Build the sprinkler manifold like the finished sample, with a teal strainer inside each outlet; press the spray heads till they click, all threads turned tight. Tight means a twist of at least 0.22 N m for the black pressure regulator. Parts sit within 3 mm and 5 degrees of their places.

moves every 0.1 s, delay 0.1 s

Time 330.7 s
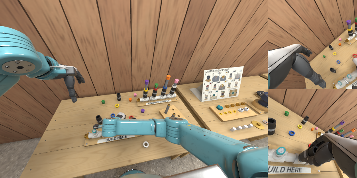C544 R477645316499600500526500596032t516523625i521570626m503569626e544597287 L439567318499600500516500401096t515512623i521394624m504394625e384554269

R500500500500464500500t499499500i500502500m500502500e532489516
R501500499500461500500t499495499i500505499m501505499
R501500499500460500500t500492499i500507500m501508500
R500500499500460500500t500495500i500504500m501505500e530481515
R500499499500463500500t500499500i500501500m500501500
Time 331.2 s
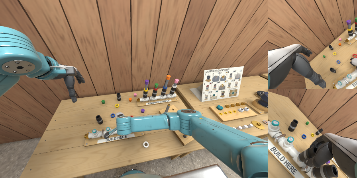C544 R477645316500600500465500594044t515517624i521576625m504576625e560592294 L439567318499600500516500401096t515512623i521394624m504394625e384554269

R500499500500477500500t500502500i500498500
R500500500499492501500m500499500
hold
R500500500
Rt500502500i500496500m500497500
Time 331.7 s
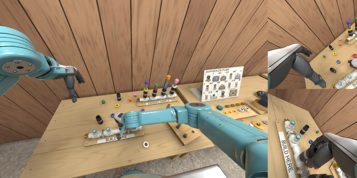C544 R477645316499600500435499576045t515516624i521576626m504577625e567587298 L439567318499600500516500401096t515512623i521394624m504394625e384554269

R500500500500501499500t500508500i500491500m500492500
R500500500500502499500t500511500i500487500m500488500
R499500500500502500500t500511500i500497500m500489500
R500500499500502500500t501508499i500491498m500497499
R501501499500503500500t503531489i499478492m501491495
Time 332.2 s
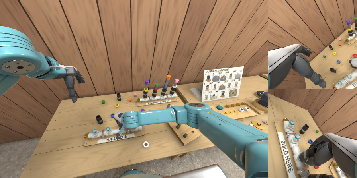C544 R477645316500600500436500577033t515521625i521570627m504569626e566587297 L439567318499600500516500401096t515512623i521394624m504394625e384554269

R500501499500505500500t506548476i498466485m501484492
R500500499500512500500t507552471i498462481m501481491
R500500500500520500500t508552470i497461481m501478491e486509495
R500500501500525500500
R500500501500526499500t509550472i497463482m501478491
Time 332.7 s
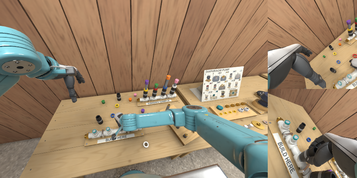C544 R477645316500600500451500587029t514525624i523568626m504570625e563590296 L439567318499600500516500401096t515512623i521394624m504394625e384554269

R501500501500526499500t508544479i497466486m501481493
R501500500500524500500t507539483i498470488m501483494
R501500500500515500500t506541482i498469488
Rt505540482
Rt503545478i504465485m501483493
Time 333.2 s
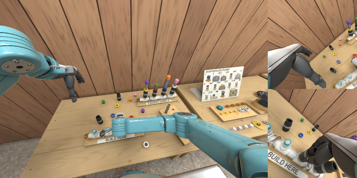C544 R477645316500600500491500600030t518524624i515570626m504569625e554595291 L439567318499600500516500401096t515512623i521394624m504394625e384553269

Rt503549474i505462483m502482492
R501500499500501500500t502551472i503460481m502481492
R500500499500509500500t501550473i498461482m501481492e491500498
R499500499500518500500i498462482
R500500500500522500500t502549474i498463483
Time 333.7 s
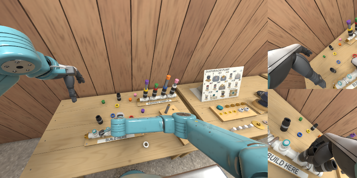C544 R477645316500600500497500600029t518524624i522569626m505569625e552595291 L439567318499600500516500401096t515512623i521394624m504394625e384554269

R501500500500522500500
R501500499500514499500t505547476i498465484
R502500499
R502500499500501500500
Rt507546477i498466485m501480492
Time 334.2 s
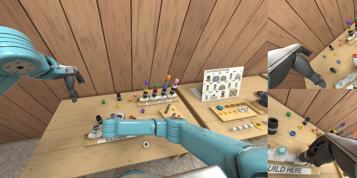C544 R477645316500600500525500597030t513524624i522568626m504570626e544597287 L439567318499600500516500401096t515512623i521394624m504394625e384554269

R502500499500502500500
R502500499499510500500
R502500499499519500500e484497498
R502500499500523499500e480491503
R502500499500522499500t510547477e481489504
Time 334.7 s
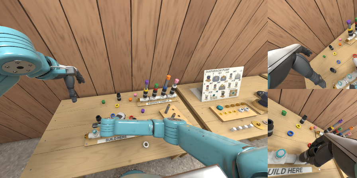C544 R477645316499600500539500592030t511524624i522568626m506570626e541597286 L439567318499600500516500401096t515512623i521394624m504394625e384554269

R503500499499515500500
Rt514547477
hold
Rt516547477
Rt512537485i497475490m499484494
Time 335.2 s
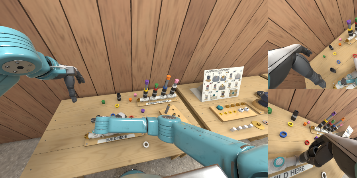C544 R477645317500600501557500582029t508524624i523567626m506571626e535594287 L440567318499600500516500401096t515512623i521394624m504394625e384554269

R502500498499499499500t504513498i499491498m499494499e501497504
R502500498499497499500t499500500i500501500m500501500e503495507
R502501498499491500500t500499500e508494510
R502501498499484500500t499499500i500501500m501502500
R501500499499473500500t499499500i500501500m501502500
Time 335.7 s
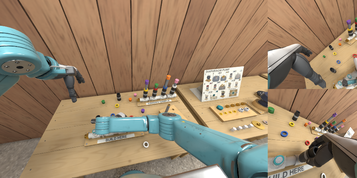C544 R477645316500600501551499586034t509522624i523570626m506572626e537592290 L439567318499600500516500401096t515512623i521394624m504394625e384554269

R500500499500463500500t500494499i499504499m500506499e531491516
R500500499500456500500t504493500i499507499m499507500
R500500499499451500500t505496500i498506499m498504500
R500500500499449500500t505499501i499503500m499500500
R500499500499452501500t503501500i499500500m499497499
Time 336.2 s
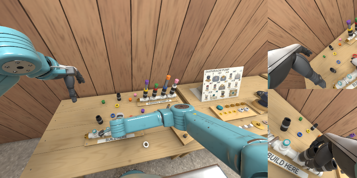C544 R477645316501600500485500599047t512516624i522577625m505579626e554587298 L439567318499600500516500401096t515512623i521394624m504394625e384554269

R500499500500470501500i500499500
R500499500500489501500t501501500
hold
hold
R500500501500501500500t500502500i500497500m500498500
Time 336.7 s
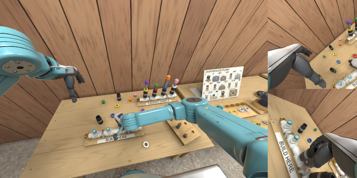C544 R477645316500600500443500582044t515517624i521577625m504576625e564582301 L439567318499600500516500401096t515512623i521394624m504394625e384554269

R500500501500502500500t500508500i500492500m500492500
R500500501500503500500t500512500i500488500m500489500
R500500500500503500500t500511500i500488500m500489500
R500500500500503500500t501508498i499494498m500498499
R500501499499504500500t504531489i499482493m500492496
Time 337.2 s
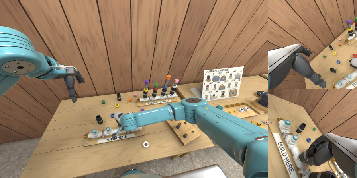C544 R477645316500600500446500584032t514522625i522569626m504569626e563583301 L439567318499600500516500401096t515512623i521394624m504394625e384554269

R500501499499513500500t507549476i498470486m501485493
R500500500500522500500t509552471i498465484m501482492e484509495
R500499501501526500500t510553470i496464483m501478491
R500499501500525499500i493466484
R502499502500517499500t517552470m499476490
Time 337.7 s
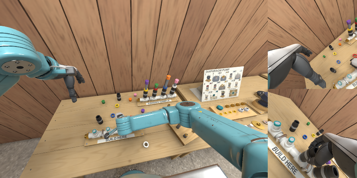C544 R477645316499600500474500597028t506526623i524566625m506572625e558586299 L439567318499600500516500401096t515512623i521394624m504394625e384554269

hold
Rt522552470i496468485
Rt522551471i496469485m501476491
Rt518541483i496476490m502482494
R504500502500500499500t506515497i498491497m501494498
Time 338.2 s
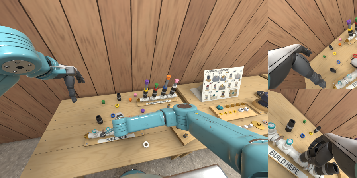C544 R477645316499600500483500599028t505526623i524566625m503571625e554588297 L440567318499600500516500401096t515512623i521394624m504394625e384554269

Rt499500500i500500499m500500499
R504501502500499499500t499499500i500501500m499501500
R504501502500497499500t499499499i500501500m500501500
R503500501500491500500t500499499i500501500m500502500
R501500500500483500500t502495500i499504500m500505500
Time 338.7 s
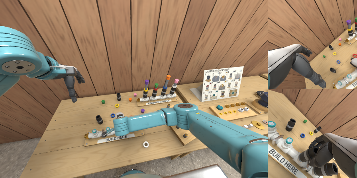C544 R477645316500600500479500598034t504523623i525570625m503573625e555588297 L439567318499600500516500401096t515512623i521394624m504394625e384554269

R501500500500473500500t506491501i498509500m500507500e519485510
R500500499500464500500t508494501i497509500m501504500
R500499499499455500500t507498501i498504500m501501500
R501499499499452500500t505501500i499499500m501497500e519468516
R501498501500469501500
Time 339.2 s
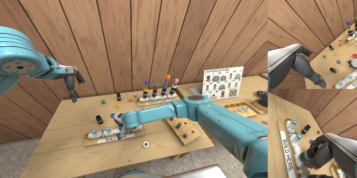C544 R477645316501600500426501567048t512516624i522578625m504579625e565580302 L439567318499600500516500401096t515512623i521394624m504394625e384554269

R500499501500489501500t502501500
hold
hold
Rt500502500i499498500m500497500
R500499500499501500500t500508500i499492500m500492500
R500499500500502500500t500511500i500488500m500488500
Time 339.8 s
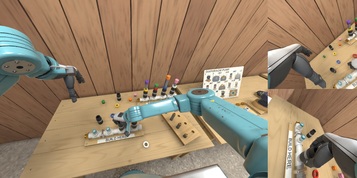C544 R477645316500600500415500552044t515517624i521576625m504576625e568574305 L439567318499600500516500401096t515512623i521394624m504394625e384554269

R500499500500503500500t500511500i500489500m500489500
R500500500500503500500t501508499i500495499m500497499
R500501500500504500500t503530490i499482494m500491495
R501501500500512500500t507548476i499470487m501484492
R500500500500522500500t508552471i498466484m501481491
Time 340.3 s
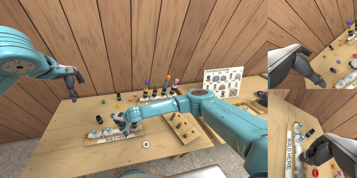C544 R477645316500600500417500556031t514523625i521569626m504570626e568575305 L439567318499600500516500401096t515512623i521394624m504394625e384554269

R499500500500526500500t509553470i494464483m501477491
R499499502500525500500t512551470i489470485m500474489e487513493
R501499504501517500500t518551470m500472489
Rt522550471i495471486
Rt524549473i495474487m503473489
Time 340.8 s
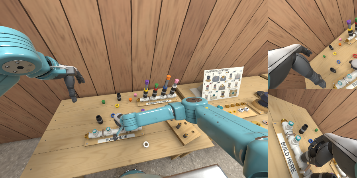C544 R477645315499600499443500582026t502527623i525562624m502573626e564582301 L440567318499600500516500401096t515512623i521394624m504394625e385554269

Rt524546476i496475488m504475490
R504499506500503499500t519535487i497481493m503481494
R504500506500504499500t507513498i498493498m500493499
R504500505500505499500t499500500i499500500m499500500
R504500505501505499500t499499500i499501500m499501500
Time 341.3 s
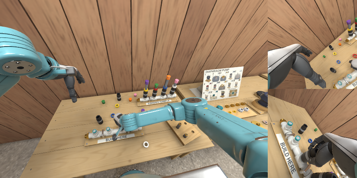C544 R476645315499600499444500583027t503526623i525563625m502573626e563583301 L439567318499600500516500401096t515512623i521394624m504394625e384554269

R504499505501504499500t500499500i499502500m499502500
R503495503500503499500t500499499i499501499
R502489502t502495499i499504499m500505499
R502482501t508489500i499511500m502509499
R501478500t510486501i497518500m502514499
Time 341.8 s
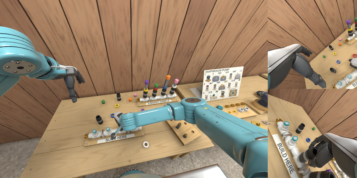C544 R477643316500600500448500586036t502522623i524569625m500576626e563582301 L439567318499600500516500401096t515512623i521394624m504394625e384554269

R500474500t509488501i497517500m502513500e500487508
R499473500t505493501i498508500m502507500e500485509
R500478500i499501500m502500500
R500484500t502500500m501497500
R500491500m500496500
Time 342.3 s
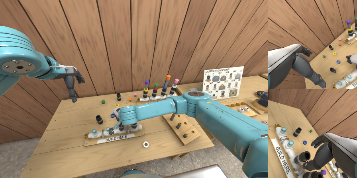C544 R477630316500600500448500586067t514506624i521587625m504590625e563576304 L439567318499600500516500401096t515512623i521394624m504394625e384554269

hold
hold
hold
B501501504
B506505516
B512510533
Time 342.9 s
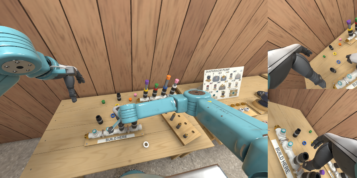C544 R477627316500600500448500586064t515507624i521587625m504586625e563575305 L439567318499600500516500401096t515512623i521394624m504394625e384554269

B518515549
B522519559
B524520564
B524520564
B521518559
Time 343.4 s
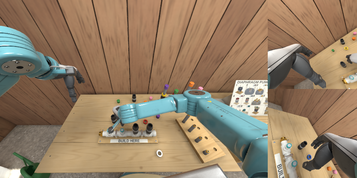C544 R477628316500600500448500586064t515507624i521587625m504586625e563575305 L439567318499600500516500401096t515512623i521394624m504394625e384554269

B517515548
B512510533
B506505516
hold
hold
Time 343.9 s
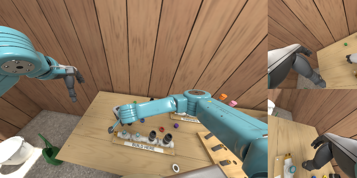C544 R477628316500600500448500586064t515507624i521587625m504586625e564575305 L440567318500600500516500401096t515512623i521394624m504394625e385554269

hold
hold
hold
hold
R503503503
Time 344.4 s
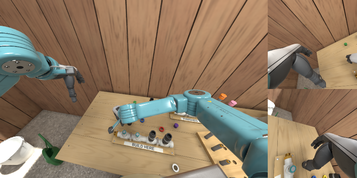C544 R477628316500600500448500586064t515507624i521587625m504586625e563575305 L439567318499600500516500401096t515512623i521394624m504394625e384554269

R505507507
R510512514500501500500
R514517519
R518523524500501500500
R521527528500502500500
